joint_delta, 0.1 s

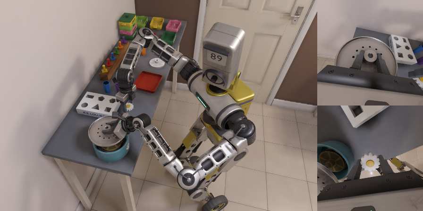R joints 129 50 -121 110 -67 82 -74, 407 -224 134, 1 0 -100, -81 -59 -1, 49. L joints 68 10 -58 96 40 -67 30, 550 -101 170, 63 -57 -53, -67 -74 0, 35. Torso joints 358. Base. Camera 613 613 1044, -28 -62 -73, -91 42 0

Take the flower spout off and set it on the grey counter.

R466545473571437458531490 L506537523510511485498490 B500500500
